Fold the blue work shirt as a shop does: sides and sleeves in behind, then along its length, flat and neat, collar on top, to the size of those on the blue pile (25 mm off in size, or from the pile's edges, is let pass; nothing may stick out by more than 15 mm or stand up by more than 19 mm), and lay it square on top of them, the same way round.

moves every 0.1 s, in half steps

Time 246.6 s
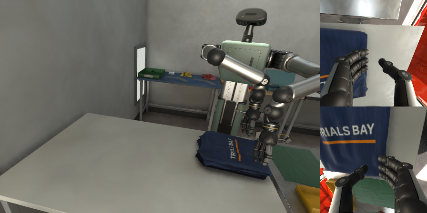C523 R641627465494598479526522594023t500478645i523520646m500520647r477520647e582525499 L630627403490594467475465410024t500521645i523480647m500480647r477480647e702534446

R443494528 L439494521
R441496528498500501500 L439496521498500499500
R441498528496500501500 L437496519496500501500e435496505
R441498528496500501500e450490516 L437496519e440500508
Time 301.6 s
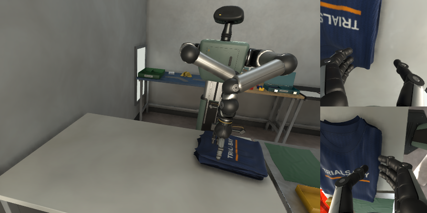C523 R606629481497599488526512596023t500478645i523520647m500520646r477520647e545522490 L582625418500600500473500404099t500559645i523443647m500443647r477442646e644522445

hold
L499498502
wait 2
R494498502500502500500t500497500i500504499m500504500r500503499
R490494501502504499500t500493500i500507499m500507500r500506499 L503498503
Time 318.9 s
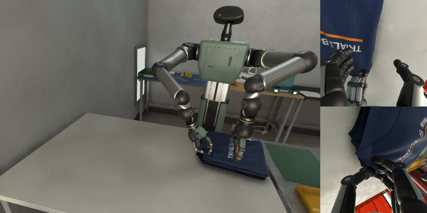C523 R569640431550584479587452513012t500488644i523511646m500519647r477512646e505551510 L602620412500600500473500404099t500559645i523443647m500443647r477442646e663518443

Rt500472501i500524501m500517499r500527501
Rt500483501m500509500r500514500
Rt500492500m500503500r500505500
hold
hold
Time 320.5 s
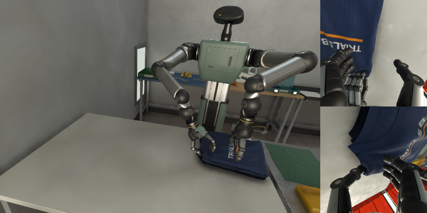C523 R569638431550584479587452513044t500468645i523530646m500530646r477530646e505550510 L602620412500600500473500404099t500559645i523443647m500443647r477442646e663518443

R494492502
R495492504
R490494503
R488494503
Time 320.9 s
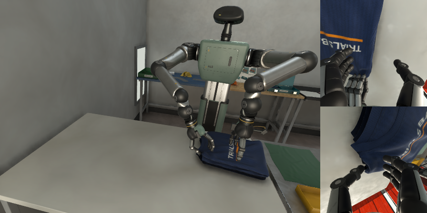C523 R567637431550584479587452513044t500468645i523530646m500530646r477530646e504549511 L602620412500600500473500404099t500559645i523443647m500443647r477442646e663518443

R484494502
R482494503
R481494505
R483490505
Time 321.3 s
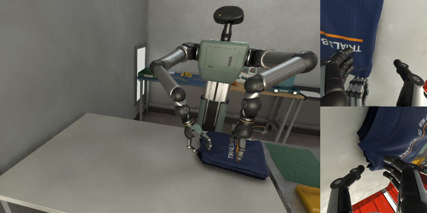C523 R563636431550584479587452513044t500468645i523530646m500530646r477530646e502548512 L602620412500600500473500404099t500559645i523443647m500443647r477442646e663518443

R485486504
R485484506
R487484506
R488484503
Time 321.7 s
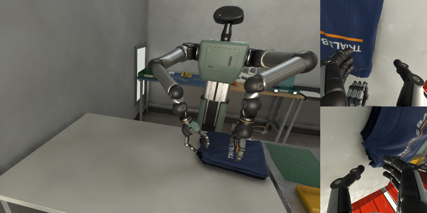C523 R560633432550584479587452513044t500468645i523530646m500530646r477530646e500547513 L602620412500600500473500404099t500559645i523443647m500443647r477442646e663518443

R492486502
R495490504
hold
hold
hold
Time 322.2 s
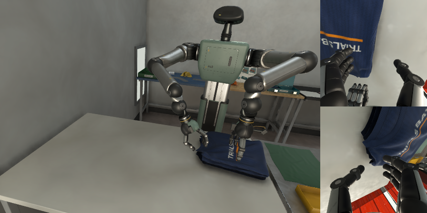C523 R559631432550584479587452513044t500468645i523530646m500530646r477530646e499545514 L602620412500600500473500404099t500559645i523443647m500443647r477442646e663518443

R500496506 Lt500496500i500503500m500502500r500504500
R500494508501496502500 Lt500493500i500507500m500506500r500508500
R501492512501494504500 Lt500490500i500510500m500509500r500510500
R503490518502492506500 Lt500490500i500511500m500511500r500511500
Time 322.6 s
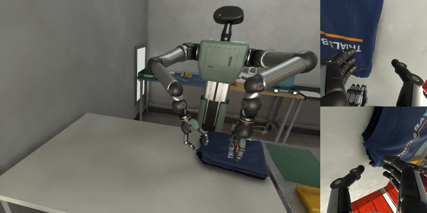C523 R559631434549585481587453515044t500468645i523530646m500530646r477530646e499544514 L602620412500600500473500404085t500552645i523450647m500449647r477450646e663518443

R502486524502488508500 Li500511500m500511500r500511500
R504484528502486508500 L499498502t500494500i500512500m500511500r500512500
R506484529502486508500 L497498503t500494500i500512500m500511500r500512500
R505486532503484510500e506472490 L497498505t500493500i500512500m500512500r500512500
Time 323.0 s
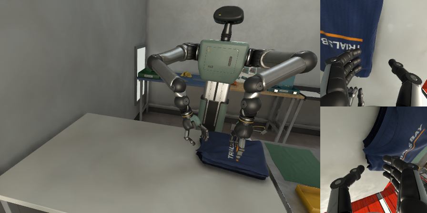C523 R560628440545588488588458523044t500468645i523530646m500530646r477530646e498541513 L601620412500600500473500404065t500546645i523464647m500463647r477464646e662518443

R505486532503484510500 L497498505t500492500i500512500m500512500r500512500
R507486531503484510500 L497498503t500491500i500512500m500512500r500512500
R507490533503484510500 L495498504t500490500i500511500m500512500r500510500
R507490533503484510500 L493498504t500489500i500505500m500506500r500505500
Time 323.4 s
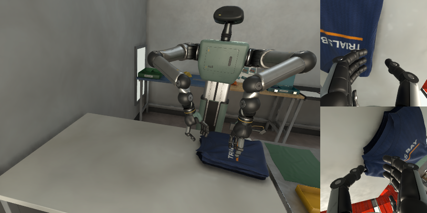C523 R561625446540592495587464533044t500468645i523530646m500530646r477530646e498535512 L600620412500600500473500404042t500536645i523478647m500477647r477477646e662518443

R508492535503482510500 L493498504t500488500i500504500m500505500r500504500
R508494535501482510500 L493498504t500488500r500502500
R514496536499482511500 L489500507500502500500t500494498i500504499m500505499r500504499
R518494536497480513500 L486502508t500499500i500501500m500501500r500501500
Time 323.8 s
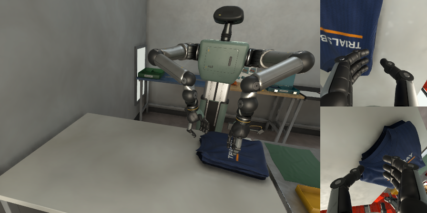C523 R564624454533594500584471545044t500468645i523530646m500530646r477530646e499532511 L598620413500600500472500404026t500525645i523481646m500481647r477481646e660518443

R525494537497478513500 L484502509t500497500
R528496536497478513500 L482502509t500496499i500501500m500501499r500501500
R531498537497478511500 L480502510498502501500t500488496i500505498m500505498r500505498
R533496537497480511500 L478504512t500498500i500499500m500499500r500499500
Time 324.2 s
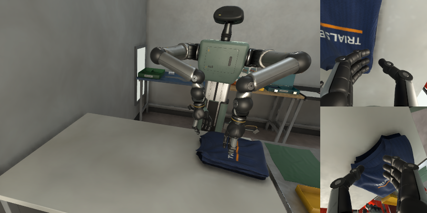C523 R570624461524597502578479559044t500468645i523530646m500530646r477530646e503529508 L594621415500600500471500404018t500519643i523483646m500483646r477483645e656519444

R534496534497480511500 L478504512500502500500r500498501
R539498535497478511500 L477504513e470502504
R536498534497478513500e538488473 L477506513
R536498534497480513500e540484472 L474506511500502500500
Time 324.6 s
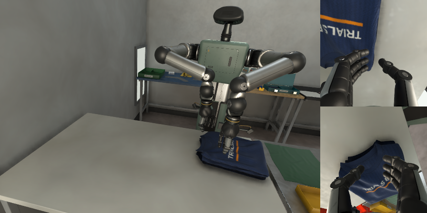C523 R578623468514599503569488572044t500468645i523530646m500530646r477530646e509527503 L588622417500600500470500404023t500521645i523480646m500480647r477480647e652519444

R533498528497480511500 L476504511
R531500529496482509500 L478506512
R530500527494484508500 L478506510500502500500
R530500527493484506500 L478506510
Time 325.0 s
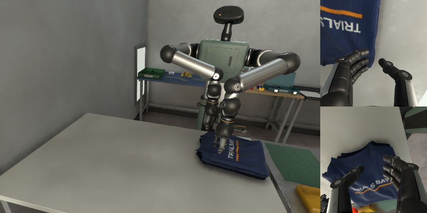C523 R585624474507600501559495581044t500468645i523530646m500530646r477530646e517525499 L583624419500600500469500405023t500521645i523480646m500480647r477480647e646520445

R530502525493486506500 L478508512
R529504523493486506500 L476508511498502501500
R531504523493486506500 L476508511
R531504523492486508500e547484483 L476510511
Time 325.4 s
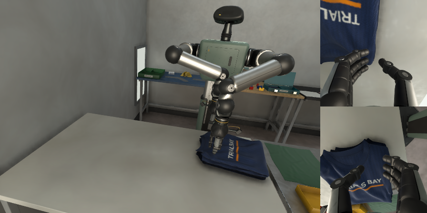C523 R592625478503600497550502586044t500468645i523530646m500530646r477530646e524525496 L578626421500600500468500405023t500521645i523480646m500480647r477480647e642522446

R531506523492484508500e553470483 L476512511500502500500
R531508523493486506500e548482487 L478512512
R531508521495486505500e542496488 L477512513
R528508517493486506500 L474510511
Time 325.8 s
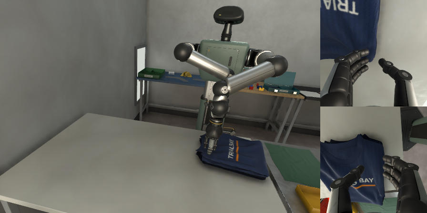C523 R599626482498600492540508591044t500468645i523530646m500530646r477530646e535521492 L573629423500600500467500406023t500521645i523480646m500480647r477480647e636525448

R525508514493488504500 L478510510500502500500
R520506513497490503500 L484508509
R513502509499494502500 L489504505
R508502506498496501500 L493502504
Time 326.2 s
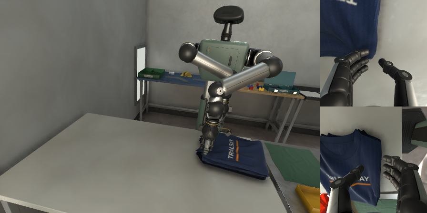C523 R602628484496599489534512593044t500468645i523530646m500530646r477530646e542521491 L569631424500600500467500406023t500521645i523480646m500480647r477480647e632526449

R505500505498498501500
hold
hold
hold
R499500504t500503500i500497500m500497500r500497500 L499500504
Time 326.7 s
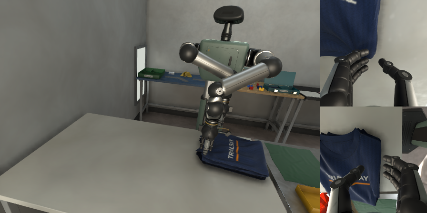C523 R603628484496599488533512594044t500468645i523530646m500530646r477530646e543522491 L569631424500600500466500406023t500521645i523480646m500480647r477480647e632527449

R498504507498500501500t500507500i500494500m500493500r500494500 L495500505
R499506511496500501500i500491500m500490500r500491500 L491500506
R497508513494500502500i500496500m500495500r500496500 L488500508
R495510514494500502500t500505500i500496500m500496500r500496500 L486500508
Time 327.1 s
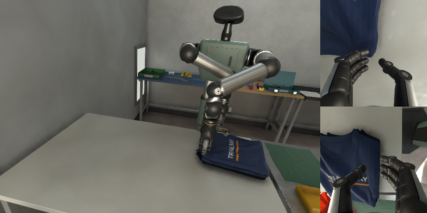C523 R603629485495599486533515593030t500474645i523523646m500522646r477523646e544522490 L567632425500600500466500406023t500521645i523480646m500480647r477480647e630527450

R496512516492500502500t500502500i500499500m500499500r500499500 L482502509
R498512515492500502500t500509497i500495499m500495499r500495499 L484504509
R497512513492500502500t500502500i500498500m500499500r500498500 L486506508
R497512511490500503500t500505499i500498500m500498500r500498500 L488504508
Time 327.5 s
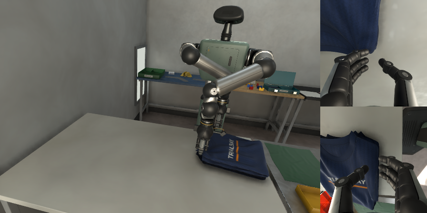C523 R602632488494598481533520592021t500480644i523520646m500519646r477520646e546524490 L564633426500600500466500406023t500521645i523480646m500480647r477480647e626529452

R498512509490500503500t500510497i500495499m500495499r500495499 L491504506
R500514506493500504500t500499500i500501500m500500501r500501500 L495506504
R499512504495500504500t500496502i500501501r500501501 L497508503
R499512498m500503501 L497510503
